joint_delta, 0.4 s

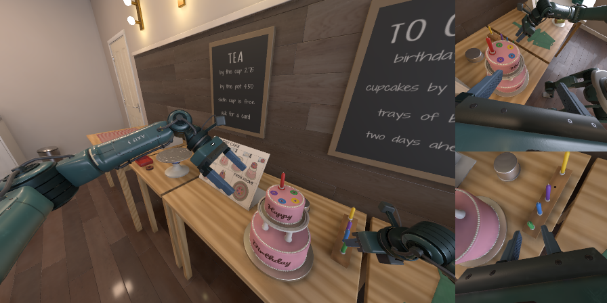R joints 23 56 -24 112 -133 72 26, 512 -321 121, 57 7 -82, 13 -99 1, 40. L joints 89 42 -72 91 -52 73 -50, 470 61 346, -12 -76 -64, -99 16 0, 110. Torso joints 392. Base. Camera 120 17 575, 90 17 -40, 19 -98 0

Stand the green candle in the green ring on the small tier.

R518437458408451450468500 B500500500
